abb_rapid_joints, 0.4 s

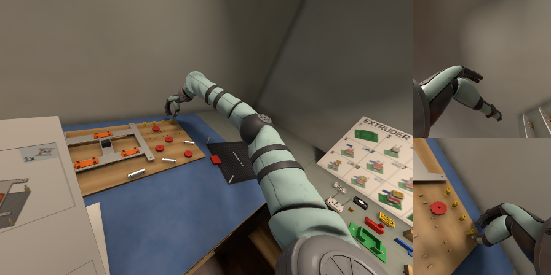R joints 102 66 -70 50 117 -70 11, 757 -371 61, -1 0 -100, 97 25 -1, 21, tips 13 24 104, 20 58 106, 5 57 105. L joints 90 122 -37 113 84 -57 67, 556 429 355, 69 13 -71, -70 -12 -70, 79, tips 12 7 104, 18 -85 106, 3 -85 105. Torso joints 93. Base. Head -42 20. Camera 250 -62 378, 54 -63 -56, -63 -74 23
T_ROB_R: MoveAbsJ [102.3,65.6,-70.2,49.6,117.4,-70.1,11.1], vmax, fine, tool0;
T_ROB_R: g_MoveTo 21.0;
T_ROB_R: Set_thumb [12.8,23.6,103.9];
T_ROB_R: Set_index [19.9,57.5,105.5];
T_ROB_R: Set_middle [5.2,56.8,105.3];
T_ROB_L: MoveAbsJ [90.1,121.6,-37.3,113.2,84.1,-56.8,66.5], vmax, fine, tool0;
T_ROB_L: g_MoveTo 79.3;
T_ROB_L: Set_thumb [12.4,6.6,104.4];
T_ROB_L: Set_index [17.8,-85.1,105.6];
T_ROB_L: Set_middle [3.5,-85.5,105.3];
Set_torso [92.8];
Set_base [0.0,0.0,0.0];
Set_head [-41.9,20.0];

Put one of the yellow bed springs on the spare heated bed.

T_ROB_R: MoveAbsJ [102.4,65.4,-70.2,49.4,117.2,-70.1,11.2], vmax, fine, tool0;
T_ROB_R: g_MoveTo 22.2;
T_ROB_R: Set_thumb [12.9,22.0,104.1];
T_ROB_R: Set_index [19.9,57.8,105.5];
T_ROB_R: Set_middle [5.2,57.4,105.6];
T_ROB_L: g_MoveTo 79.4;
T_ROB_L: Set_thumb [12.4,6.7,104.6];
T_ROB_L: Set_index [17.7,-84.7,105.4];
T_ROB_L: Set_middle [3.5,-84.8,105.5];
Set_base [0.0,0.1,0.0];
